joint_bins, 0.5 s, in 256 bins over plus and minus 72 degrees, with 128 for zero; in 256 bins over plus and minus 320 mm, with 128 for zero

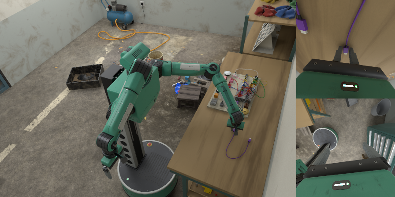R joints 153 -10 102 124 33 64 88, 262 -537 420, 0 0 -100, 0 -100 0, 110. L joints 84 27 -113 71 83 -76 -37, 682 251 17, -2 27 -96, -100 -8 0, 24. Torso joints 684. Base. Camera 823 -963 1471, -42 60 -68, 87 48 -12

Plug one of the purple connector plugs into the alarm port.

128 128 128 128 128 128 128 255 126 99 108 105 117 95 136 55 128 128 128 128
